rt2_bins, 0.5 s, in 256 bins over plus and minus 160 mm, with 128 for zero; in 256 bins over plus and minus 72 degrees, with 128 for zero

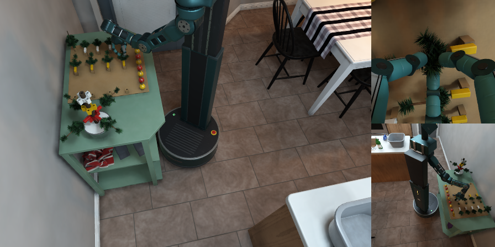R 37 -505 902, 9 7 -99, 99 5 10, 19, tips 0 -18 153, 15 9 152, -16 9 153. Base. Camera 971 432 2048, -48 -23 -85, -47 88 2

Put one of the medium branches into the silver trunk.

0 129 129 145 126 130 128 248 128 128 128 128 128 128 128 128 128 128 128 128
